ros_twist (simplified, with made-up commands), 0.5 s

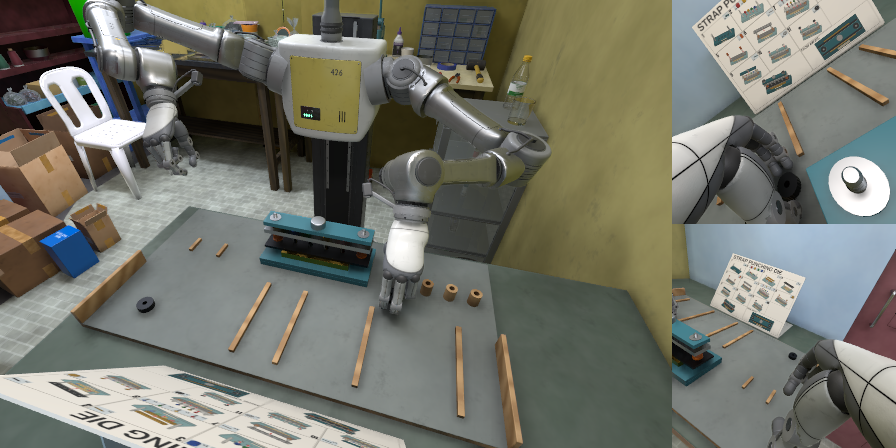R 552 -192 152, 0 34 -94, 98 17 6, 16, tips 16 28 122, 17 74 124, 7 47 80, -11 44 71. L 673 301 30, -1 0 -100, -100 -8 1, 37, tips 14 -24 134, 25 -77 135, 6 -77 135, -11 -43 72. Base. Camera 1085 298 517, -75 -20 -63, -27 96 2

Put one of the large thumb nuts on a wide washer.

right_twist: {linear: {x: 0.000, y: 0.000, z: 0.000}, angular: {x: 0.00, y: 0.00, z: 0.00}}
right_gripper: {position: 0.016}
right_thumb: {thumb_x: 0.000, thumb_y: 0.000, thumb_z: 0.000}
right_index: {index_x: 0.000, index_y: 0.000, index_z: 0.000}
right_middle: {middle_x: 0.000, middle_y: 0.000, middle_z: 0.000}
right_ring: {ring_x: 0.000, ring_y: 0.000, ring_z: 0.000}
left_twist: {linear: {x: 0.000, y: 0.000, z: 0.000}, angular: {x: 0.00, y: 0.00, z: 0.00}}
left_gripper: {position: 0.029}
left_thumb: {thumb_x: 0.002, thumb_y: -0.007, thumb_z: 0.000}
left_index: {index_x: -0.001, index_y: 0.008, index_z: 0.000}
left_middle: {middle_x: 0.000, middle_y: 0.008, middle_z: 0.000}
left_ring: {ring_x: 0.000, ring_y: 0.000, ring_z: 0.000}
cmd_vel: {linear: {x: 0.000, y: 0.000}, angular: {z: 0.000}}
